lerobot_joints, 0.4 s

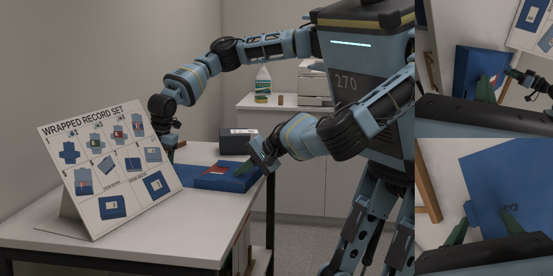R joints 98 48 -111 70 86 -60 -18, 553 -426 20, 8 -10 -99, -69 71 -13, 71. L joints 76 0 -106 97 6 -61 -12, 380 -189 45, 56 -55 -62, 43 -45 78, 0. Torso joints 477. Base. Camera 1131 1269 564, -40 -89 -24, -91 41 -1
{"right_j1.pos": 97.5, "right_j2.pos": 47.9, "right_j3.pos": -110.8, "right_j4.pos": 69.8, "right_j5.pos": 85.7, "right_j6.pos": -60.3, "right_j7.pos": -18.1, "right_grip.pos": 65, "left_j1.pos": 76.3, "left_j2.pos": -0.3, "left_j3.pos": -106.0, "left_j4.pos": 97.4, "left_j5.pos": 6.3, "left_j6.pos": -60.8, "left_j7.pos": -12.2, "left_grip.pos": 0, "t1.pos": 477.2, "forward.pos": 0.0, "left.pos": 0.0, "turn_left.pos": 0.0}

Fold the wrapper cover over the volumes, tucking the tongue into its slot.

{"right_j1.pos": 98.1, "right_j2.pos": 48.8, "right_j3.pos": -111.6, "right_j4.pos": 73.4, "right_j5.pos": 82.3, "right_j6.pos": -59.6, "right_j7.pos": -14.3, "right_grip.pos": 64, "left_j1.pos": 76.2, "left_j2.pos": -0.7, "left_j3.pos": -106.3, "left_j4.pos": 96.1, "left_j5.pos": 6.9, "left_j6.pos": -60.1, "left_j7.pos": -12.4, "left_grip.pos": 0, "t1.pos": 476.5, "forward.pos": 0.0, "left.pos": 0.0, "turn_left.pos": 0.0}
